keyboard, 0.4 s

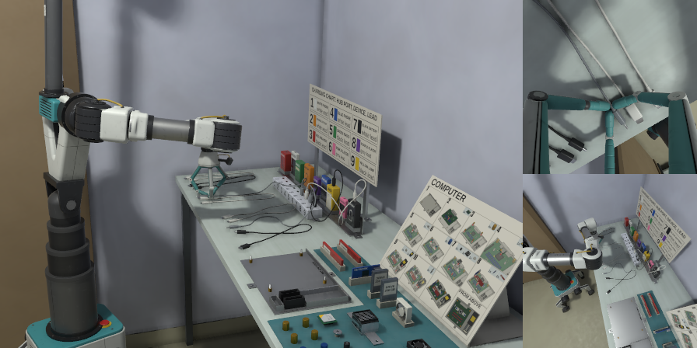R -185 816 2153, 0 100 0, -76 0 -65, 7, tips 0 -6 168, 10 6 168, -11 5 168. Base. Camera 796, 0 31 95, 100 -1 0

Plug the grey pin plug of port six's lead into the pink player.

> x4 thumb 0 4 0 middle 1 -1 0
